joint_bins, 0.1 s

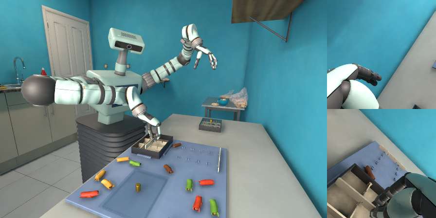R joints 89 79 -72 137 75 -81 104, 487 -164 51, 2 6 -100, 99 15 3, 0, tips 12 33 105, 18 44 106, 3 45 105. L joints 134 69 -74 95 127 -110 92, 562 159 346, 0 0 -100, -100 0 0, 81, tips 13 10 103, 18 -89 104, 3 -90 105. Torso joints 129. Camera 868 -657 329, -55 80 -24, 82 57 2

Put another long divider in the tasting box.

125 128 128 128 125 131 127 0 128 128 128 128 128 128 128 128 128 128 128 128 128 128 128 128 255 128 128 128 128 128 128 128 128 128 128
